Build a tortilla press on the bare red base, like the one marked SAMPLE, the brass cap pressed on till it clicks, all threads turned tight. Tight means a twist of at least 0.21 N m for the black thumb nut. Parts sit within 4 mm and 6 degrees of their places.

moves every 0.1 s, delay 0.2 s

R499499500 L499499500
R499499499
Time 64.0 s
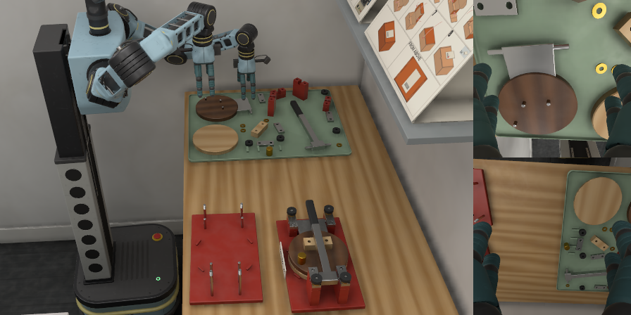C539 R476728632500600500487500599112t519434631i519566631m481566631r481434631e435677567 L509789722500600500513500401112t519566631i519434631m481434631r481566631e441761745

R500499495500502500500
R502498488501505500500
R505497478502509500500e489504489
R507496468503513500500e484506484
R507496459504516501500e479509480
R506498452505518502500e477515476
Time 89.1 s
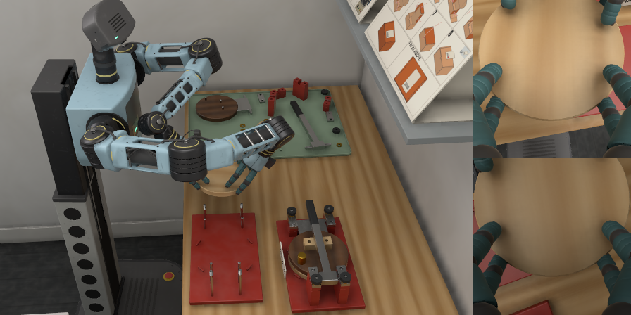C539 R503778578450585515528499596096t519444631i519556631m481556631r481443631e471719524 L476778583566575493490500401096t519556631i519444631m481441631r481557631e475717652

B501495498
B501494498
B502493497
B502491497
B502490497
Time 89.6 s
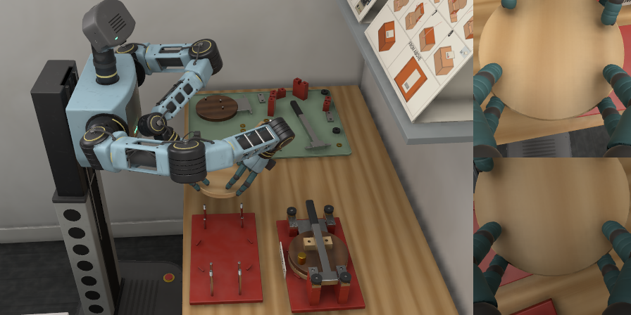C539 R503778575450586515529499596096t519444631i519556631m481556631r481445631e470719520 L476778581565575493489500401096t519556631i519444631m481441631r481557631e476717649

B502491497
B502491496
Rr500530501 B502490496
B502490497
B502491497
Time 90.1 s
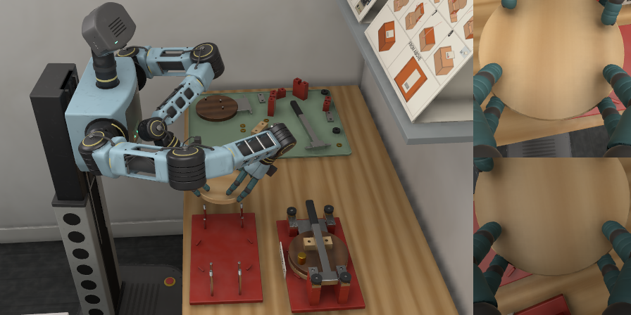C539 R504778569451586516530499595096t519444631i519556631m481556631r481445631e470719514 L477778574565575492488500401096t519556631i519444631m481441631r481557631e477717642

B501492497
Rm500468501 B501493497
B501494498
B501496499
Rr500529501 B501498499
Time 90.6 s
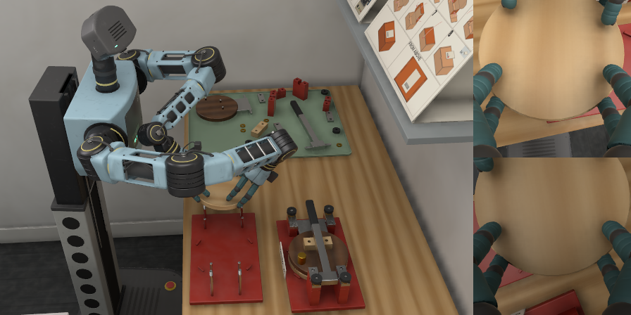C539 R504778563451586517531499595096t519444631i519556631m481556631r481445631e470719509 L477778569565575491487500401096t519556631i519444631m481441631r481557631e478717637

hold
B500499500
B500498500
B501496499
B501495498
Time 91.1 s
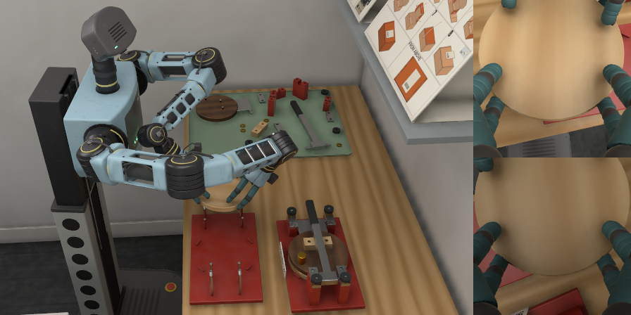C539 R504778562451586516531500595096t519444631i519556631m481556631r481445631e470719508 L478778568565575491486500401096t519556631i519444631m481441631r481557631e478717636

Rr500528502 B501493497
B501492497
B502491497
Lr500456499 B502491497
Rm500469501 B502491497
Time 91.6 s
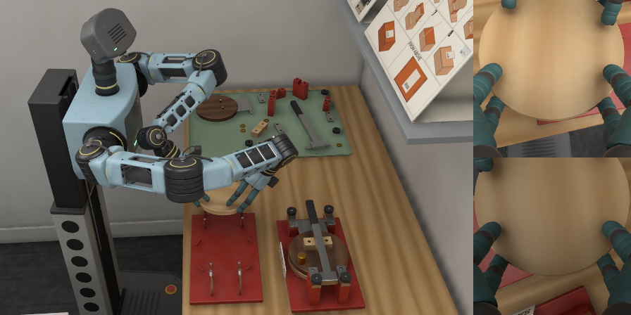C539 R505778557451586517532499595096t519444631i519556631m481556631r481444631e470719503 L478778563565575491486500401096t519556631i519444631m481441631r481557631e479717631

B502491497
Rr500528501 B502490496
B502490496
B502491497
Lr500456498 B502492497
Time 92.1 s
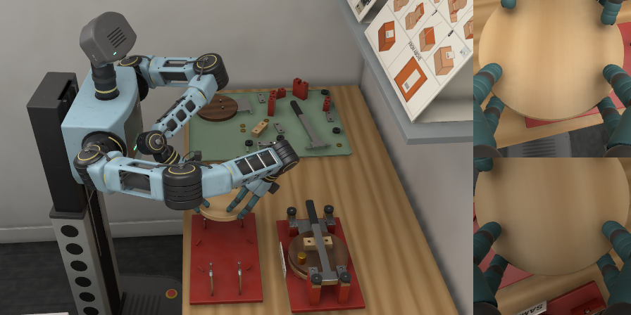C539 R505778550451586518533500594096t519444631i519556631m481556631r481444631e469719497 L478778557565575490484500401096t519556631i519444631m481441631r481557631e481717625

B501493498
B501495498
B501496498
Rm500470501
hold
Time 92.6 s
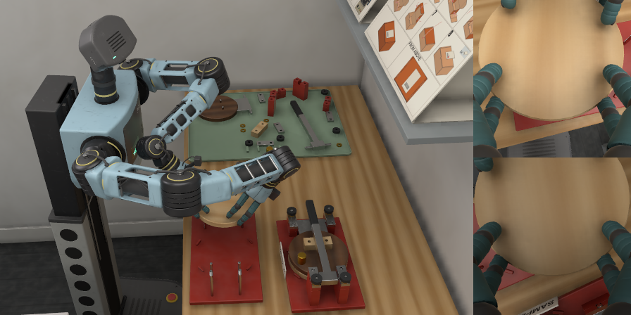C539 R505778545451586518534499594096t519444631i519556631m481556631r481444631e469719493 L478778552565575489483500401096t519556631i519444631m481441631r481557631e482717620

Rr500527501 B500499500
B500497499
B501496499
B501495498
B502493498
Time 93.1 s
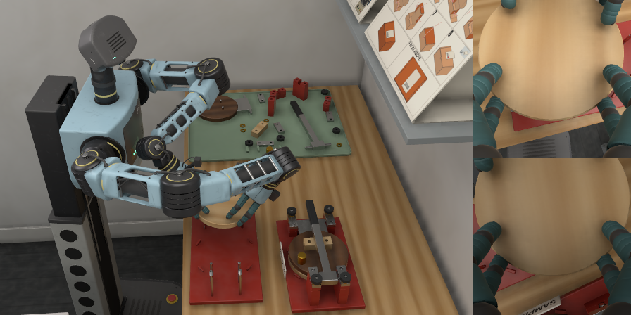C539 R505778544452586518534500594096t519444631i519556631m481556631r481444631e469719491 L478778551565575489483500401096t519556631i519444631m481441631r481557631e482717619

B502492497
B502492497
B502491497
B502490497
B502490496
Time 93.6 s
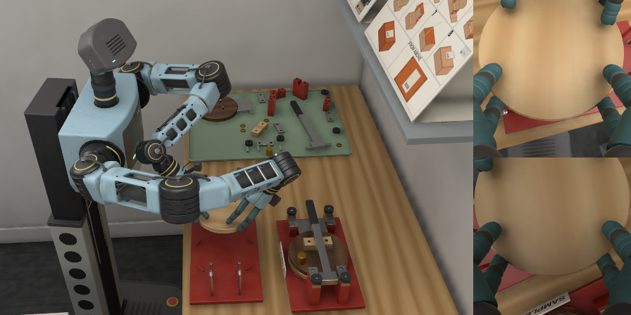C539 R505778539452586519535499594096t519444631i519556631m481556631r481444631e469719486 L479778546565575488482500402096t519556631i519444631m481441631r481557631e483717614

B502490496
Rm500471501r500526501 B502491497
B501492497
B501493497
B501493498
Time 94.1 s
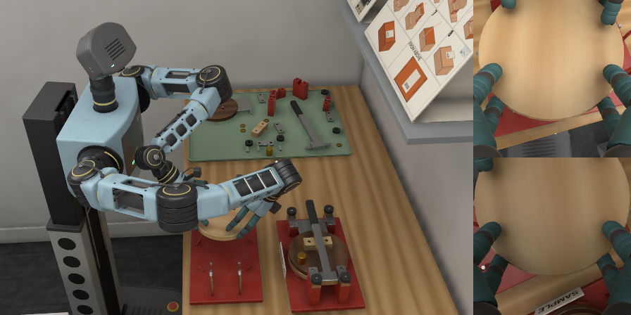C539 R505778532452586519537499593096t519444631i519556631m481556631r481444631e468719480 L479778539565575488481500402096t519556631i519444631m481441631r481557631e484717607

B501495498
B501496499
hold
B500499499
B501497498
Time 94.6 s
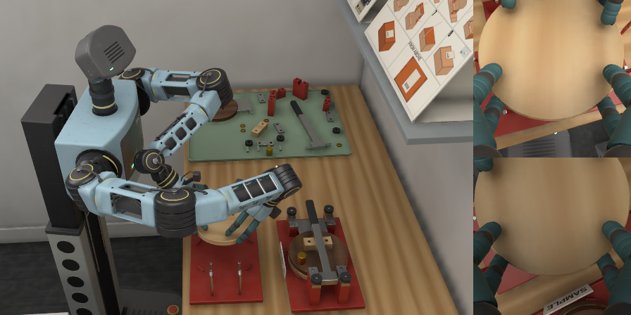C539 R505778528452586520537499593096t519444631i519556631m481556631r481444631e468719477 L479778536565575487480500402096t519556631i519444631m481441631r481557631e484717604

B501495498
B501495499
hold
Rr500525501
hold
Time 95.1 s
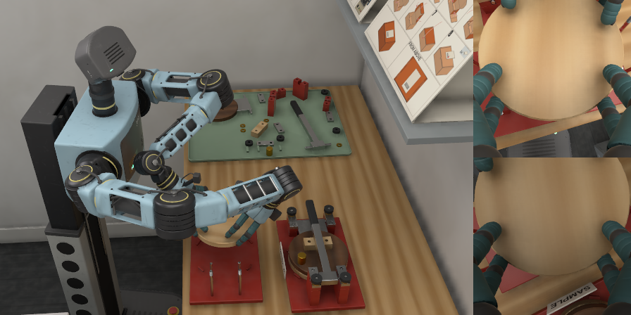C539 R505778526452586520538499593096t519444631i519556631m481556631r481444631e467719475 L479778533564575487479500402096t519556631i519444631m481441631r481557631e485717602

Rm500472502
hold
hold
hold
hold
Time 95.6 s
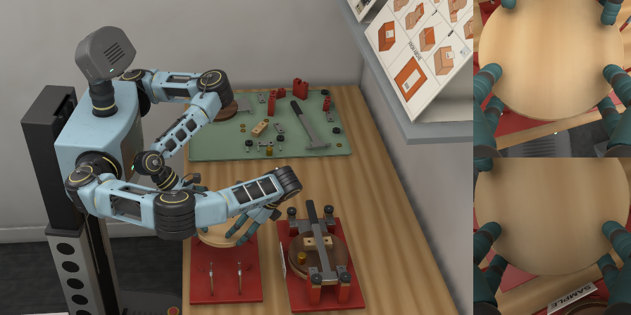C539 R505778526452586520538499593096t519444631i519556631m481556631r481444631e467719475 L479778534565575487480500402096t519556631i519444631m481441631r481557631e485717602

hold
R492511505500503502500 L504510505499503498500
R490523505500506502500r500524501 L504521508499506498500
R490534505m500472501 L505532507
R492538504 L505537503
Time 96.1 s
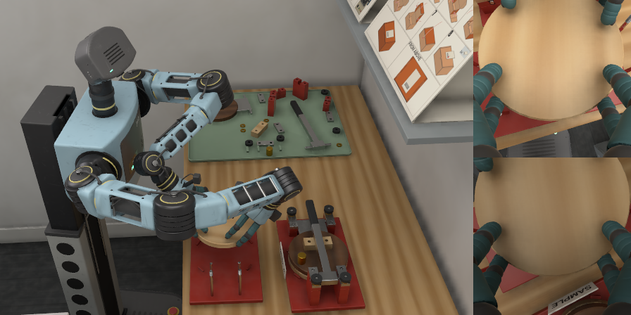C539 R505780526452585521540500592096t519444631i519556631m481556631r481444631e467720474 L479780535564575485478500403096t519556631i519444631m481441631r481557631e485718603

R493541504 L505540501
R493542504m500471501 L505541500
R493540504 L505539500
R492537503 L505535500
R493528503 L505526500
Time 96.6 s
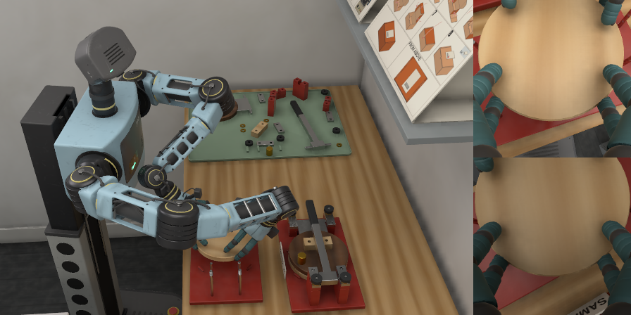C539 R504797527453585523543500590096t519444631i519556631m481556631r481445631e469727475 L479797536564575483474500403096t519556631i519444631m481441631r481557631e485726600

R493520504r500523502 L505518500
R493514504 L506513500
R493512504 L506510500
R493509503 L506507499
R493505503
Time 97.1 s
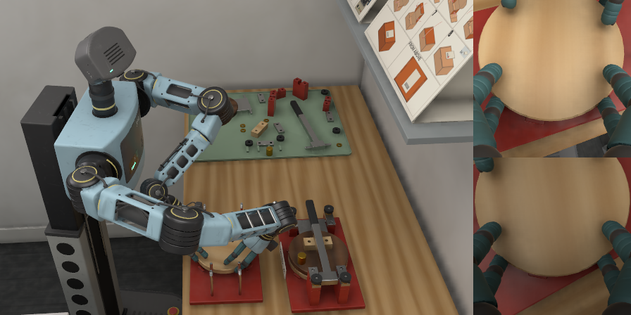C539 R504807527453585523543500590096t519444631i519556631m481556631r481444631e470732476 L478807536564575483474500403096t519556631i519444631m481441631r481557631e485730598

hold
Rr500523502 L505500500
hold
Rt500498500i500502500m500473502r500521503 Lt500501500i500498499m500545499r500457499
R496501502 L503500501
R499501501t500499500m500474502r500520503 L500500502t500501500i500498500
R501501500 L498500502r500458499
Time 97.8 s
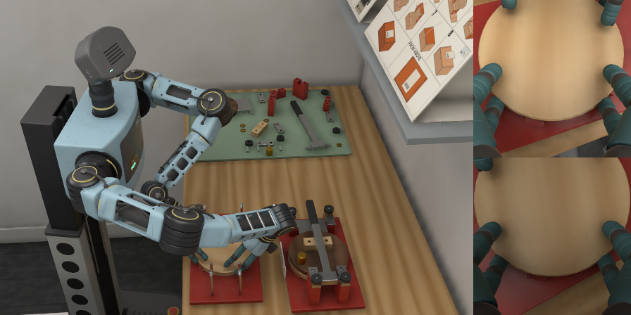C539 R504809527453585523543500590098t519443631i519557631m481556631r481444631e470732477 L478808536564575483474500403098t519557631i519443631m481441631r481557631e484730598

R502501500m500475502r500519503 L497500503m500543499r500460499
R502501500 L498501503m500537498
R502500500m500478502r500516502 L501500502m500529498r500473498
R501495500r500514502 L503494501m500522498r500479499
R499486500m500483501r500512501 L504486500m500515499r500486499
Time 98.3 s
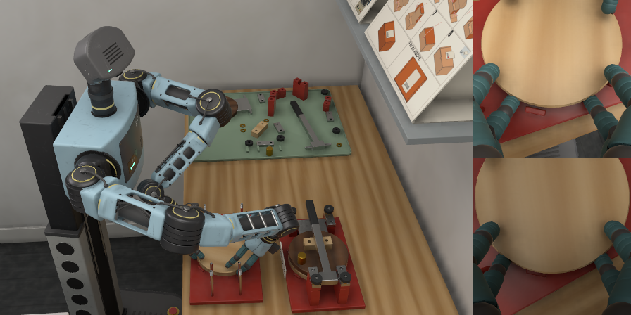C539 R506809526453585523543500590099t519442631i519558631m481552632r481448633e471733478 L475808537564575483474500403100t519557631i519442631m481461633r481539634e484731597

R498475501m500486501r500509501 L505475500m500509500r500491500
R497464502m500489501r500506500 L505465500m500505500r500496500
R496452502m500491501r500503500 L505454500m500500501r500500501
R495445503m500493501r500502500 L505446500m500495500r500504500e503477514
R494448503m500495500r500500499 L505449500m500491500r500508500
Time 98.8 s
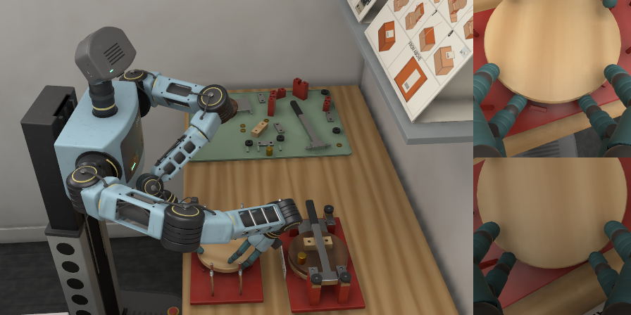C539 R508800525453585523543500590099t519442631i519558631m481548633r481451633e470728476 L476799537564575483474500403100t519558631i519442631m481464634r481537634e485725600

R495457502m500497500r500498499 L504458501m500489499r500510499
R497474501m500499500r500496499 L503474501m500488498r500511498
R499487501m500510499r500493499 L500487501500500499500m500487498r500512498
R499496501m500512498r500493499 L500496501m500490498r500510498
Rm500510498
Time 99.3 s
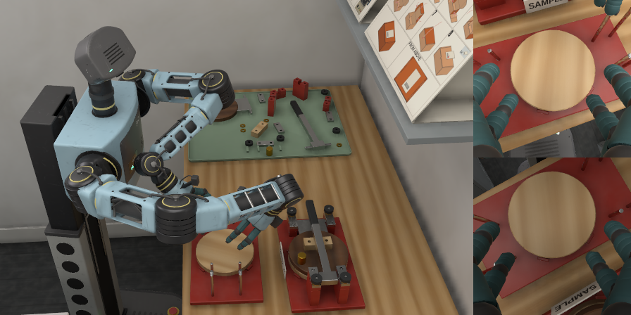C539 R506782526452585522543500590099t519442631i519558631m481546633r481449632e468721475 L477781537565574483474500403100t519558631i519442631m481451633r481550633e486718605

Rr500497499 Lm500496499
Rm500503499
hold
R499499502r500499500
R500499502
hold
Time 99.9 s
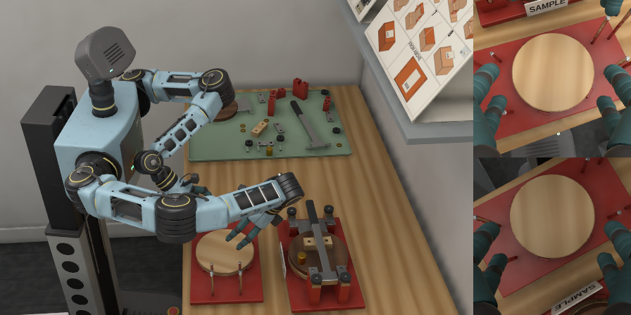C539 R506781526452585523543500591099t519442631i519558631m481558631r481443631e468721475 L478781537565574483474500403100t519558631i519442631m481442631r481557631e486718605

hold
hold
L506501510492490505500t500493500i500506500m500505500r500495500
L514503519484479510500t500487500i500512500m500511500r500489500
L522504529477468515500t500487500i500512500m500511500r500489500
L526505535473461517500t500488500i500512500m500511500r500489500
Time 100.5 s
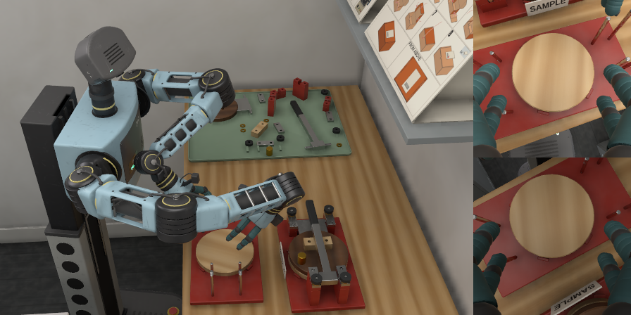C539 R506781526452585523543500591099t519442631i519558631m481558631r481442631e468721475 L479781538564575483480495402093t519554631i519444631m481445631r481555631e487720609

L527506539472457518500t500488500i500512500m500511500r500489500
L525506541473455518500t500488500i500512500m500511500r500489500
L523506543474454518500t500488500i500512500m500511500r500489500
L521506546476452518500t500495500i500512500m500511500r500489500
L519507548477451518500t500495500i500506500m500511500r500489500
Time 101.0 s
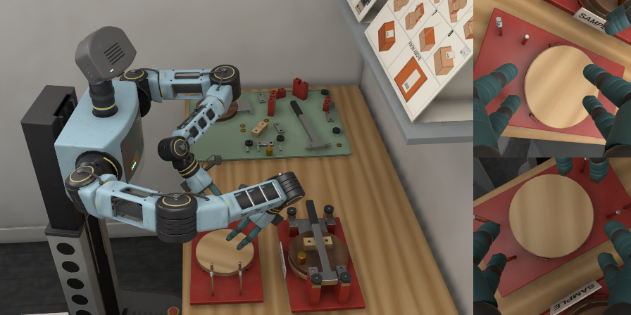C539 R507781526452585523543500591099t519442631i519558631m481558631r481442631e468721475 L490784554552584486544459420055t519534631i519463631m481461631r481538632e491730634

L517506550479451517500t500496500i500505500m500505500r500495500
L515506552481450517500t500499500i500501500
L511506553482450516500t500495499i500509498m500507498r500493498
L508506554484449516500t500499500i500501500m500501500r500498500
L506506555486448516500t500496499i500506498m500507498r500493498
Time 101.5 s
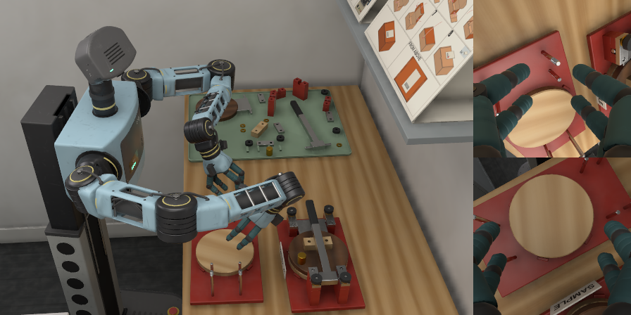C539 R507781526452585523543500590099t519442631i519558631m481558631r481442631e468721475 L498787576537592489592462490040t519527631i519471631m481471631r481528632e483739661

L504506557488447515500t500501500i500499500m500500501r500501500
L501507557489447515500
L497507558490447514500t500502501i500498501m500498501
L494506559492446514500m500499500
L490506559494446514500
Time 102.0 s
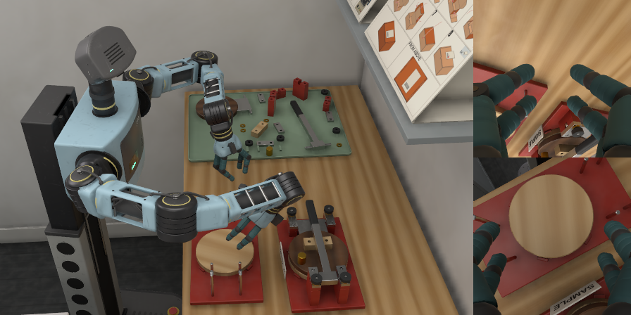C539 R507781526452585523543500590099t519442631i519558631m481558631r481442631e468721475 L499790601522597492574489566035t519525631i519475630m481475631r481525631e465740681

L487506559496446514500
L485506558498446513500
L482506557499445513500
L479506557501445512500
L476506557503445512500
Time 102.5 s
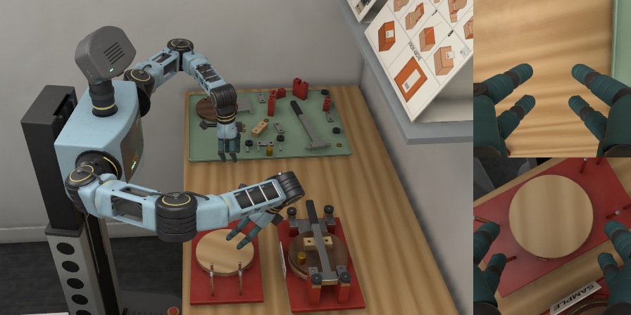C539 R507781526452585523543500590099t519442631i519558631m481558631r481442631e468721475 L494793627507600495500505600036t519526631i519474631m481474631r481526631e444735693

L473506556505445512500
L471506554506445511500e460488505
L468506553508446511500e461488502
L467506551509447510500
L469506545509453509500
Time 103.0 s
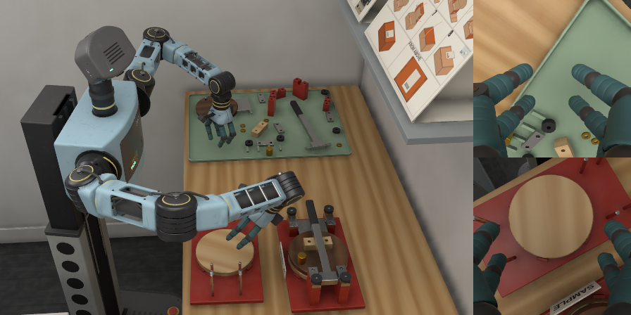C539 R507781526452585523543500590099t519442631i519558631m481558631r481442631e468721475 L483796652491600499425494566036t519526631i519474631m481474631r481526631e424728697

L474505536509461507500
L483503522507475505500
hold
L497499502
hold
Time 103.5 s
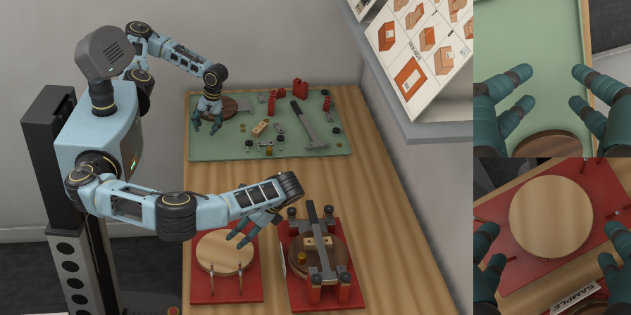C539 R507781527452585522543500591099t519442631i519558631m481558631r481442631e468721475 L471798669480598501403480511036t519526631i519474631m481474631r481526631e414724696

hold
hold
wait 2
L499500498
hold
hold
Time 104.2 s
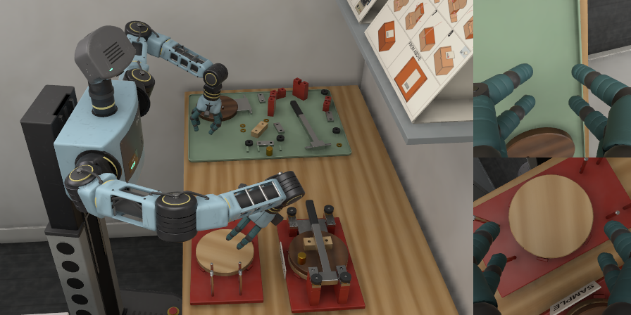C539 R507781526452585522543500591099t519442631i519558631m481558631r481442631e468721475 L471798669479598502403479509036t519526631i519474631m481474631r481526631e414724696

hold
B500501501
B499508511
B498520528
B497530543
B497535549
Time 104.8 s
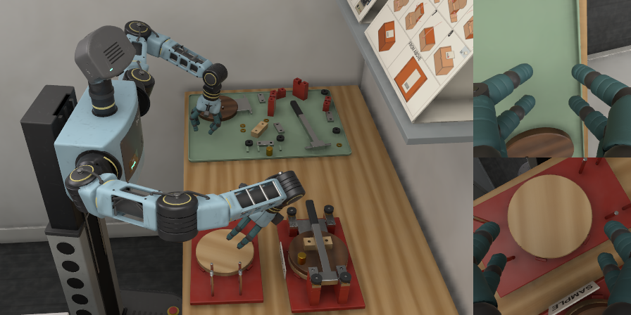C539 R508781530451584522540500591099t519442631i519558631m481558631r481442631e472721482 L469798672479598502402479507036t519526631i519474631m481474631r481526631e409724700

B497532545
B498521530
B499508511
hold
hold
